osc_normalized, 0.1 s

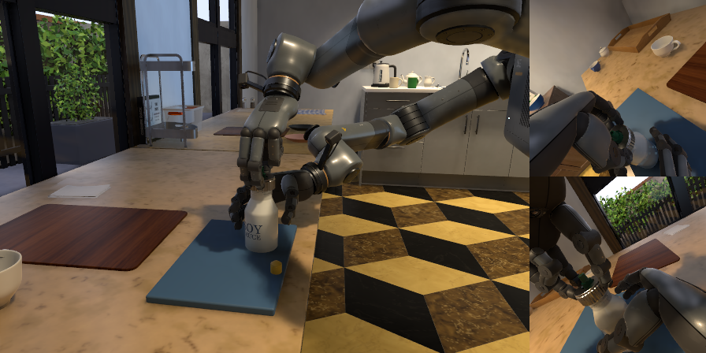R 560 281 69, 1 92 -38, 100 -1 0, 78, tips 17 -1 124, 28 93 125, 6 95 125, -17 94 121. L 559 290 140, 0 0 -100, -1 -100 0, 39, tips 17 -17 123, 26 -72 124, 6 -73 125, -14 -43 57. Camera 332 902 313, 32 -91 -26, -94 -34 0

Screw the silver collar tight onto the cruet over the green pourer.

[0.000, 0.000, 0.000, 0.000, 0.000, 0.000, -0.55, 0.000, 0.019, 0.000, -0.001, -0.014, 0.000, 0.000, -0.016, 0.000, 0.003, -0.008, 0.000, 0.000, -0.001, -0.007, 0.000, 0.001, -0.042, 0.50, 0.000, 0.000, 0.000, 0.000, 0.000, 0.000, 0.000, 0.000, 0.000, 0.000, 0.000, 0.000]
